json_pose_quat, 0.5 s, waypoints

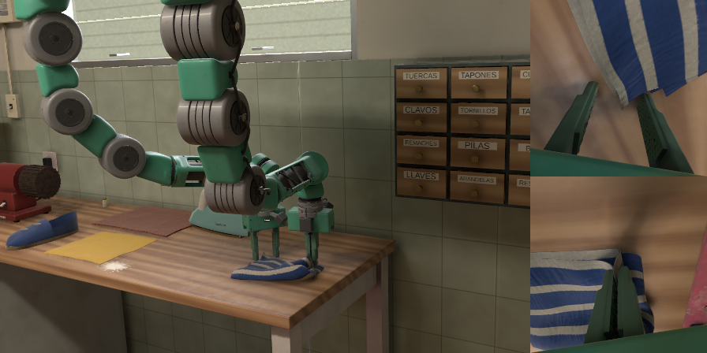R 449 -135 20, 1 0 -100, 28 -96 0, 3. L 450 22 2, 0 0 -100, -87 49 0, 48. Base. Camera -844 -1056 579, 76 62 -20, 63 -78 -5
{"right": {"position": [0.449, -0.135, 0.020], "rotation": [0.001, 0.990, 0.142, 0.003], "gripper": 0.003}, "left": {"position": [0.450, 0.022, 0.002], "rotation": [0.001, -0.507, 0.862, -0.001], "gripper": 0.048}, "base": [0.000, 0.000, 0.000]}

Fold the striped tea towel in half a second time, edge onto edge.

{"right": {"gripper": 0.000}, "left": {"position": [0.449, 0.012, 0.000]}}
